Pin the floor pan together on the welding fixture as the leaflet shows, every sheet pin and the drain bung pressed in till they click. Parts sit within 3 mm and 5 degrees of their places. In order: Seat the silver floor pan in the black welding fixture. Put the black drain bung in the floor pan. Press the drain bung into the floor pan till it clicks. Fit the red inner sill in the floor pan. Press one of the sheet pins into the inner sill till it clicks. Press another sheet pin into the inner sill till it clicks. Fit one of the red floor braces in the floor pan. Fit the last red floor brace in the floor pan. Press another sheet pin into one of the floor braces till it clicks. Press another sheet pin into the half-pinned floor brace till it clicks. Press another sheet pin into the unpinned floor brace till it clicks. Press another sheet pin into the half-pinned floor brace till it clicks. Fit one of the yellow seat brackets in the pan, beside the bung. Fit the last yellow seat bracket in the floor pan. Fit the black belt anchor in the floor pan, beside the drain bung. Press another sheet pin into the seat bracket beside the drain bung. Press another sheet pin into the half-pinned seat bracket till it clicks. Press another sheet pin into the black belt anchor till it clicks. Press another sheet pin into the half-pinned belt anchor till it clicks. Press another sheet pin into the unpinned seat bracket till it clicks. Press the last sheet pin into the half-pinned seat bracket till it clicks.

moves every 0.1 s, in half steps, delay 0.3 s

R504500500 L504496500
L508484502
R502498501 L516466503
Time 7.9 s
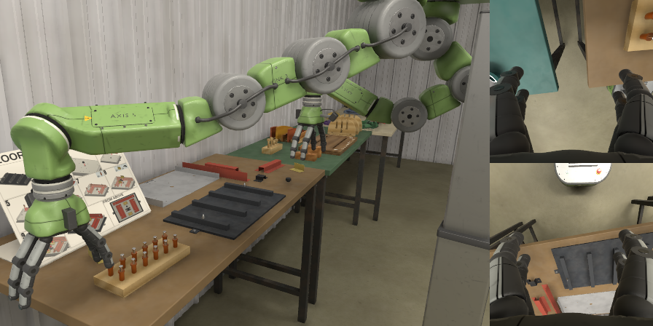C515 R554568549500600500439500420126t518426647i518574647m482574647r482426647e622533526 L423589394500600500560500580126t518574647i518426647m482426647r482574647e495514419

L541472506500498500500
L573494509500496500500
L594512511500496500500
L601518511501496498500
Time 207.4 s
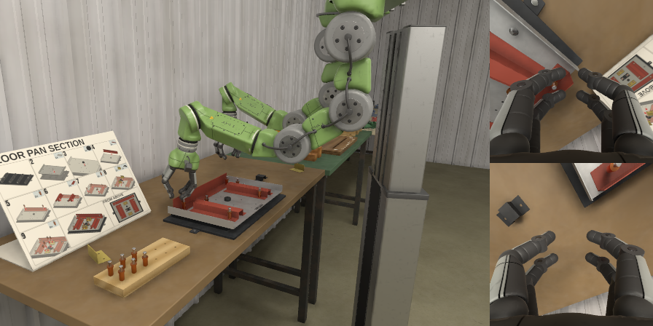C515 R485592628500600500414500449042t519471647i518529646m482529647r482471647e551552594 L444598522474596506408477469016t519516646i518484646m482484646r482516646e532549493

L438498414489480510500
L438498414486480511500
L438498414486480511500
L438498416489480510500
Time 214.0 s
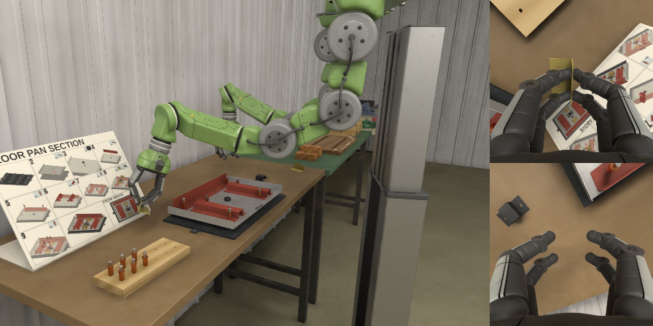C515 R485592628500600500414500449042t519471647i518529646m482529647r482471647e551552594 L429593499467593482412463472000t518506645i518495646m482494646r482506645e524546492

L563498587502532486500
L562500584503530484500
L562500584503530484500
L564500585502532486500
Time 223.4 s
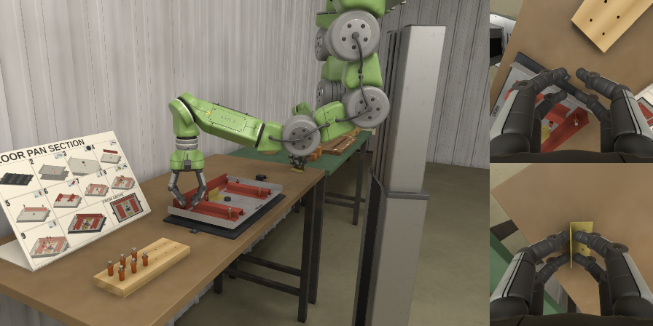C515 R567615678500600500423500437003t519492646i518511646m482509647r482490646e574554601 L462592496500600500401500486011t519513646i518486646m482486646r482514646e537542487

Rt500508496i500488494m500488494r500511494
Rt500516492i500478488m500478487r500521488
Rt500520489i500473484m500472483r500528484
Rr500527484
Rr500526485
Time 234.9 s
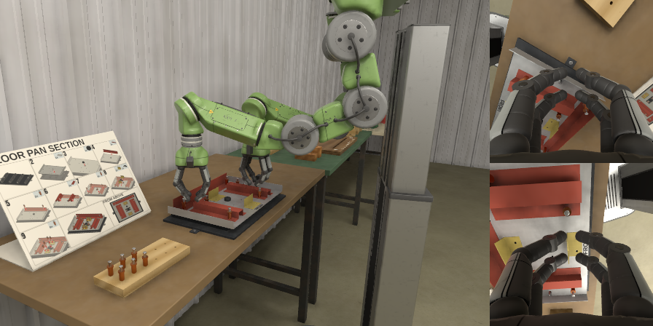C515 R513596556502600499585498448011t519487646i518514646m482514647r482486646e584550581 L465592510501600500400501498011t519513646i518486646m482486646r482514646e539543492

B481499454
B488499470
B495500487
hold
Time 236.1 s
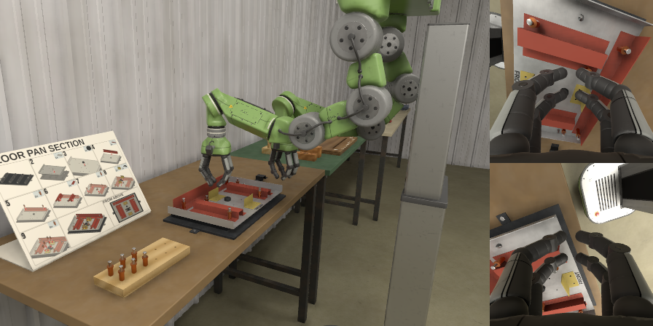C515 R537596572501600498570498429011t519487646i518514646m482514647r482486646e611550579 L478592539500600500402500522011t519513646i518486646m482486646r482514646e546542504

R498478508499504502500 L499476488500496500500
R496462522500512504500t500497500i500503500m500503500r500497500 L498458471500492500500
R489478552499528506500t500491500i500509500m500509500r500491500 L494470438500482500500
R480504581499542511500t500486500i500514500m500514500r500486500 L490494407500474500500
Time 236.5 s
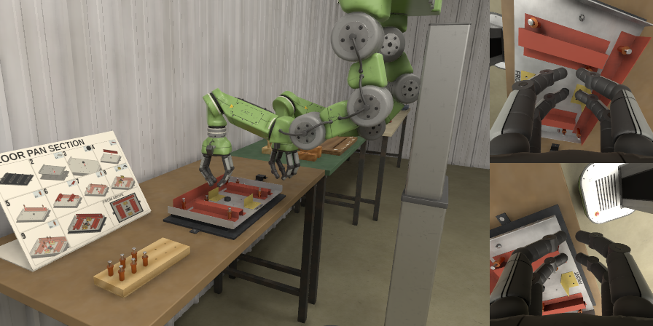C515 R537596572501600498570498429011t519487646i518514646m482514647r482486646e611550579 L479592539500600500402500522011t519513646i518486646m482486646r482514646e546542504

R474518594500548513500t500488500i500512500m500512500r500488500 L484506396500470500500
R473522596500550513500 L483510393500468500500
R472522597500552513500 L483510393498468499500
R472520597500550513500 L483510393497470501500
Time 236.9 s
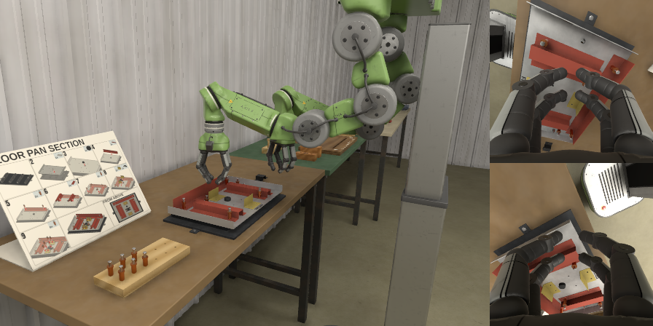C515 R533592582496600498555500417027t519478646i518521647m482521647r482479646e610551579 L477587526500600500400500510011t519513646i518486646m482486646r482514646e547541500

R473522596502550514500 L486510392497470501500
R473522596502550514500 L486510392497468501500
R473520596501550516500 L486508392497468501500
R473520596500550515500 L486508397497470501500
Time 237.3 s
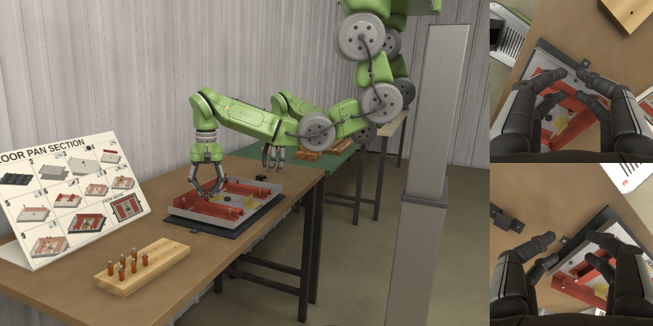C515 R526597606485599501516503401041t519471646i518528647m482528647r482472647e606556583 L473590500500600501401500483011t519513646i518486646m482486646r482514646e548542493

R474522594500550513500 L488506413498474499500
R474522589502548514500 L490504431497480501500
R479526570501538512500 L496502461499490502500
R488530545501526507500
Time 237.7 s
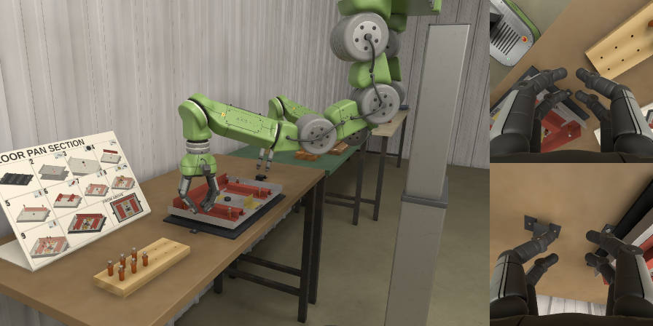C515 R519602627477597507478502402041t519471646i518528647m482528647r482472646e600558588 L470592478500600501408501461011t519513646i518486646m482486646r482514646e544542488

R496520522502512505500 L502498501
hold
hold
hold
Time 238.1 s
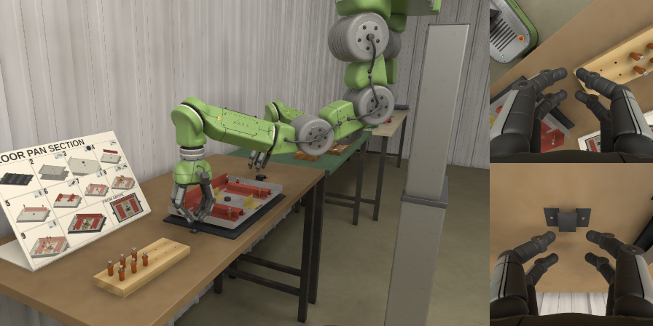C515 R515608640474596513456500410041t519471646i518528647m482528647r482472646e597558591 L469592470500600501411501455011t519513646i518486646m482486646r482514646e543542486

hold
hold
hold
R502498501 L504498502
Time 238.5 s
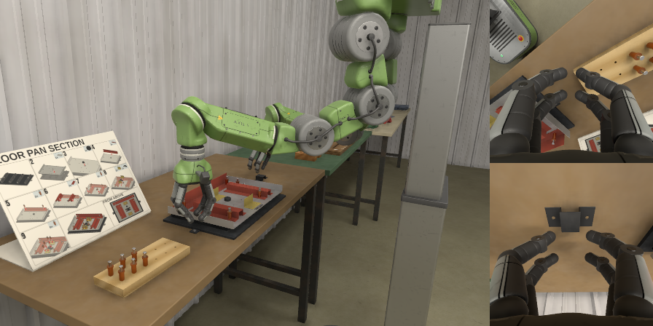C515 R515608641473595514455500411041t519471646i518528647m482528647r482472646e597558591 L469592471500600500411500455011t519513646i518486646m482486646r482514646e543542486

L504498502
hold
hold
R501510503500502500500
R500522504500504500500
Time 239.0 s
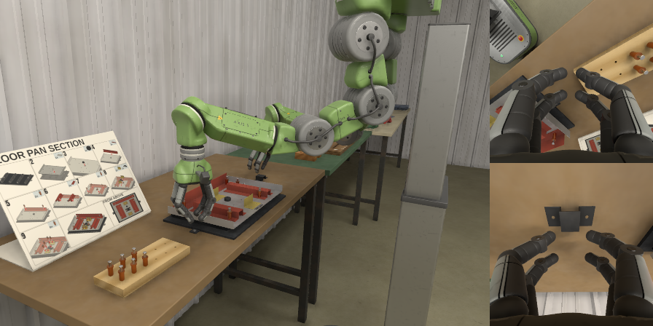C515 R515608641472595514455500411041t519471646i518528647m482528647r482472646e597558591 L469592471500600500411500455011t519513646i518486646m482486646r482514646e543542486

R501528503
R502528501
R504524502
R504518500
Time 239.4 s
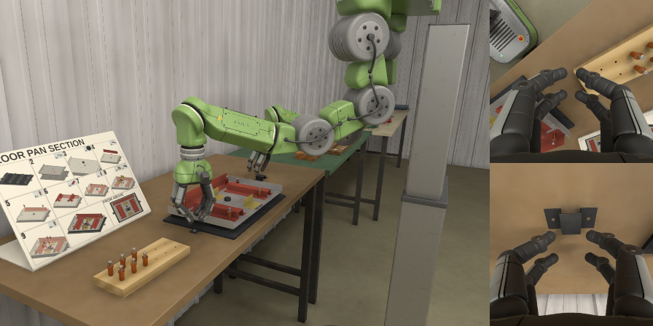C515 R515611641473595514453500412041t519471646i518528647m482528647r482472646e597559591 L469592471500600500411500455011t519513646i518486646m482486646r482514646e543542486

hold
hold
Rt500502500i500497500m500497500r500503500
Rt500504500i500495500m500495500r500505500
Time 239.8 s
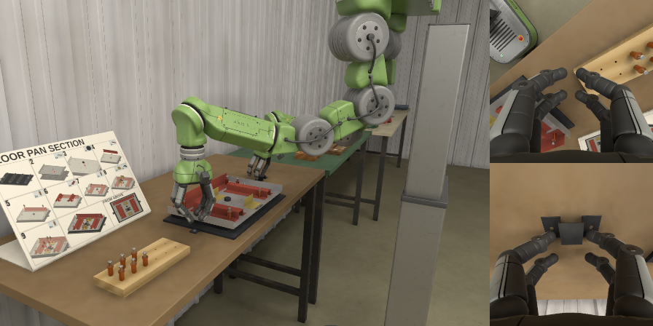C515 R515616641473595514453500412041t519471646i518528646m482528647r482472646e597559591 L469592471500600500411500455011t519513646i518486646m482486646r482514646e543542486

Rt500504500
Rt500504500i500495500m500495500r500505500
Rt500504500i500495500m500495500r500505500
Rt500504500i500495500m500495500r500505500
Rt500504500i500495500m500495500r500505500
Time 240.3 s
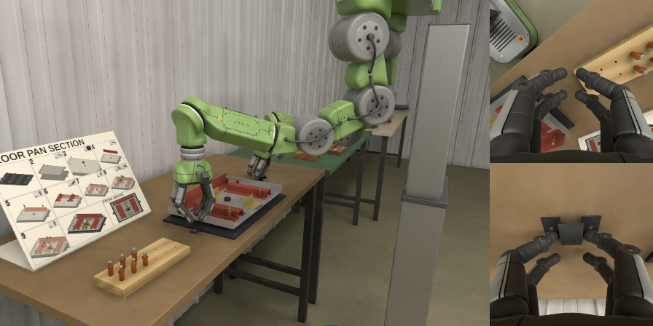C515 R515616641473595514453500412034t519475646i518524646m482524647r482476646e597559591 L469592471500600500411500455011t519513646i518486646m482486646r482514646e543542486

Rt500499500i500501500m500495500r500505500
Ri500501500m500495500r500505500
Rm500495500r500505500
Rm500495500r500505500
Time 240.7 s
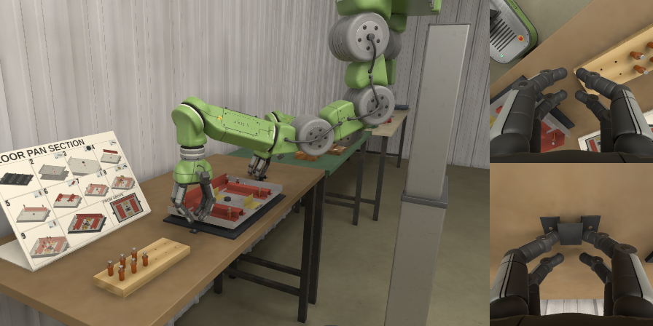C515 R515616641473595514453500412027t519478647i518521647m482519647r482481646e597559591 L469592471500600500411500455011t519513646i518486646m482486646r482514646e543542486

Rm500495500r500505500
Rm500495500r500505500
Rm500495500r500505500
Rm500495500r500505500
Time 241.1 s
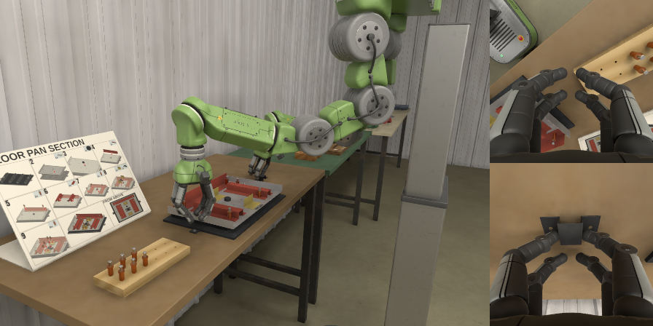C515 R515616641473595514453500412030t519477646i518522647m482513647r482487647e597559591 L469592471500600500411500455011t519513646i518486646m482486646r482514646e543542486

Rm500495500r500505500
Rt500506498i500490497m500492496r500508496
Rt500513496i500481493m500484491r500516491
Rt500515495i500478491m500481489r500519489
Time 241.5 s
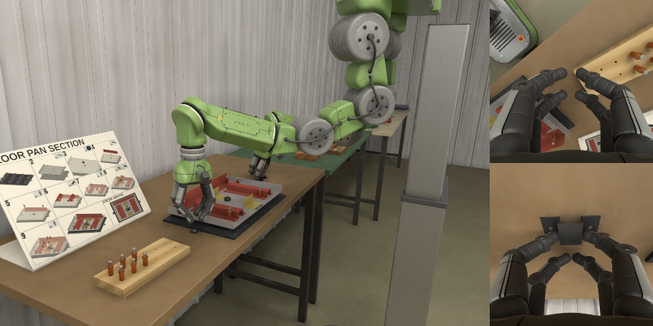C515 R515616641473595514453500412030t519477646i518522647m482508647r482492647e597559591 L469592471500600500411500455011t519513646i518486646m482486646r482514646e543542486

Ri500479492
Rt500514495
Ri500479492m500481490r500519490
Rt500515495
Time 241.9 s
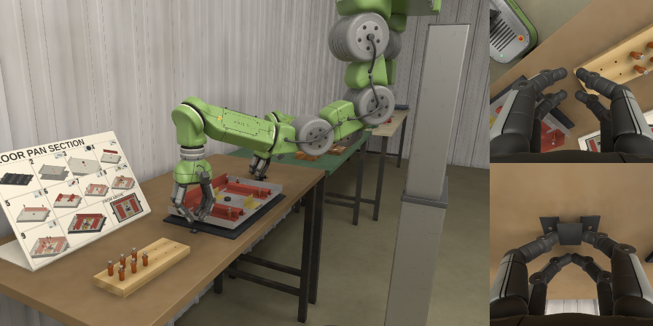C515 R515616641473595514453500412025t519479646i518519646m482505646r482495646e597559591 L469592471500600500411500455011t519513646i518486646m482486646r482514646e543542486

R502496501i500478491m500480489r500520489
R502480501t500516494
R502462501i500477491
R503454499
R503456499
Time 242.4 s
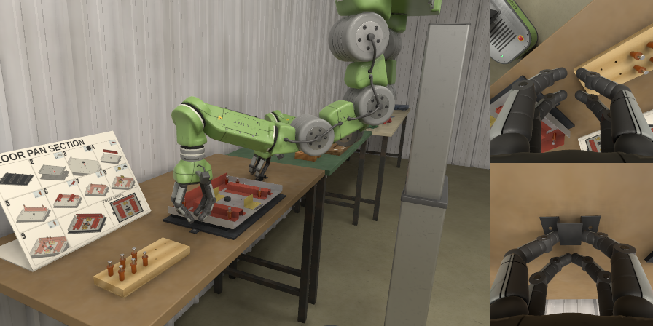C515 R515616641473595514453500412024t519479646i518519646m482505646r482495646e597559591 L469592471500600500411500455011t519513646i518486646m482486646r482514646e543542486

R501472498
hold
hold
hold
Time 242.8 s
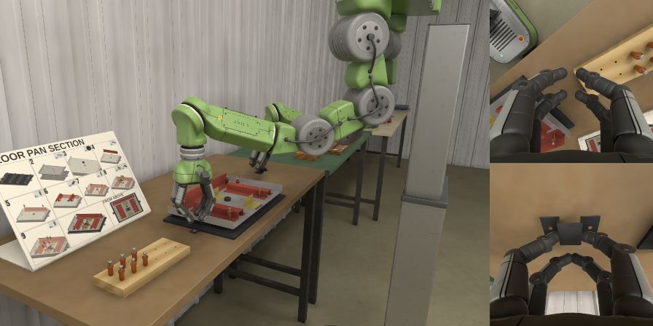C515 R515607641473595515453500412024t519479646i518519646m482505646r482495646e597558591 L469592471500600500411500455011t519513646i518486646m482486646r482514646e543542486

R501474494
R497450483
R488456450
R480478416
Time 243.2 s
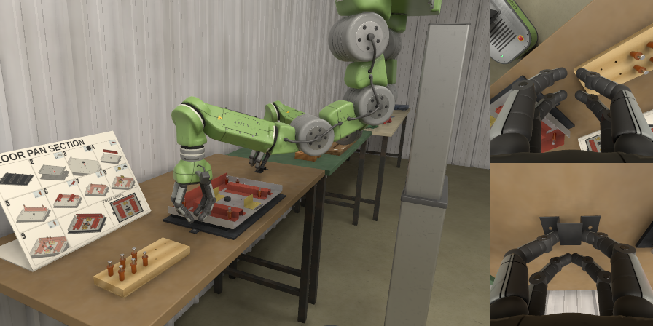C515 R515605641473595514453500412024t519479646i518519646m482505646r482495646e596558591 L469592471500600500411500455011t519513646i518486646m482486646r482514646e543542486

R474490400
R471496396
R470498398
R472500399
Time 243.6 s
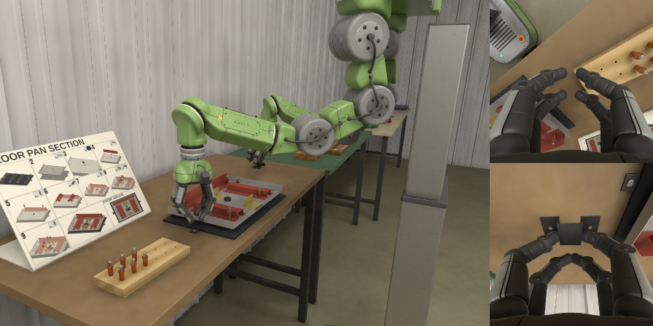C515 R511599628473595515453500412024t519479646i518519646m482505646r482495646e597557588 L469592471500600500411500455011t519513646i518486646m482486646r482514646e543542486

R474500400
R475500398
R475498398
R475498398
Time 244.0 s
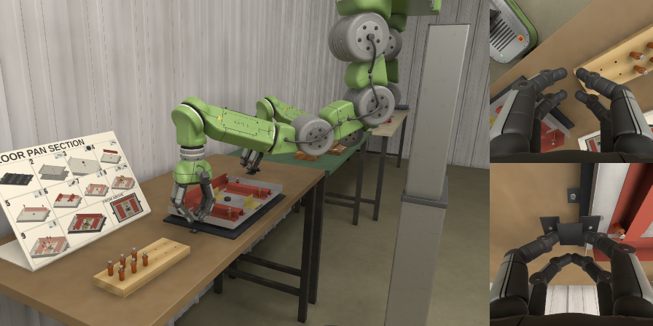C515 R504599603473595515453501412024t519479646i518519646m482505646r482495646e595558582 L469592471500600500411500455011t519513646i518486646m482486646r482514646e543542486

R473498397500498500500
R472498399
R474498400
R476500401
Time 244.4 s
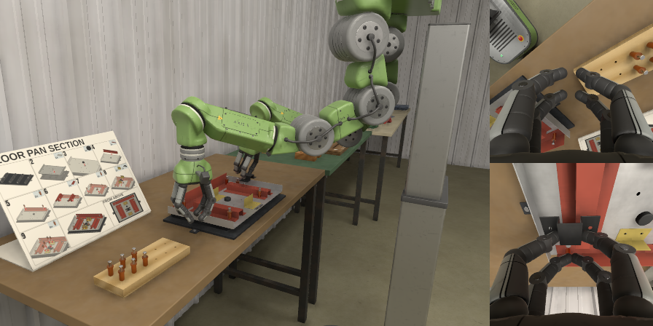C515 R498599580473595516453501412024t519479646i518519646m482505646r482495646e590556577 L469592471500600500411500455011t519513646i518486646m482486646r482514646e543542486

R477512412 L504498502
R481526427
R491540458
R500544487
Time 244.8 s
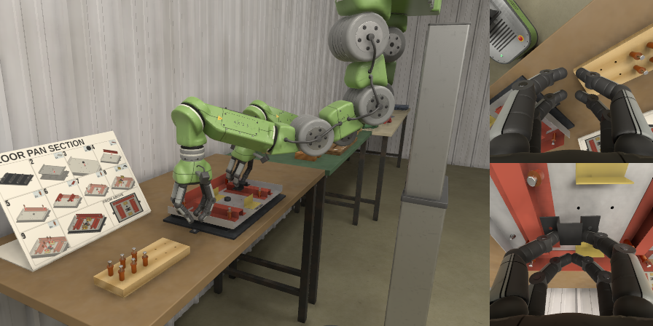C515 R492600559474595516453502412024t519479646i518519646m482505646r482495646e582554569 L469592471500600500411500455011t519513646i518486646m482486646r482514646e543542486

R504530500
hold
hold
hold
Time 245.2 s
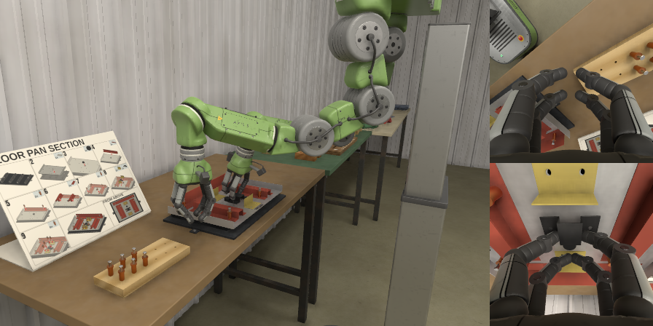C515 R490608553474595516453502412024t519479646i518519646m482505646r482495646e580554567 L469592471500600500411500455011t519513646i518486646m482486646r482514646e543542486

R502498501
hold
hold
R503500503500502500500
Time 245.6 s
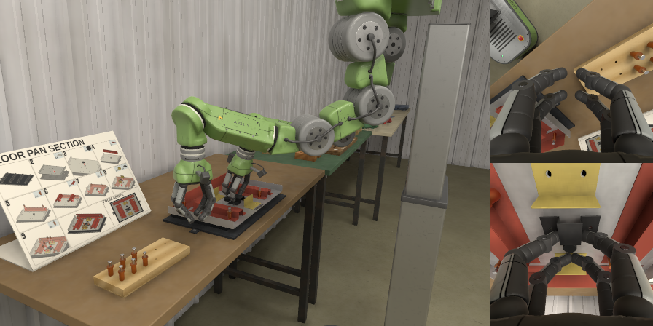C515 R491608553473595515454501411024t519479646i518519646m482505646r482495646e581554567 L469592471500600500411500455011t519513646i518486646m482486646r482514646e543542486

R502502505
R503504503502502501500
R502504501
R503504499
